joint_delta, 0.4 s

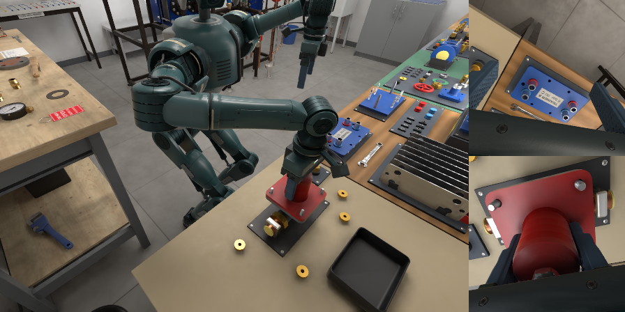R joints 116 59 -116 91 -77 86 48, 485 -358 899, 0 0 -100, -34 -94 0, 54. L joints 115 17 -89 94 -65 97 -100, 395 10 1022, 0 0 -100, 0 100 0, 110. Torso joints 282. Base. Camera 507 -779 1354, -31 67 -67, 90 43 1

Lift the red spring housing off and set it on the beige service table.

R561486517469536571487490 L500501500501500500500500
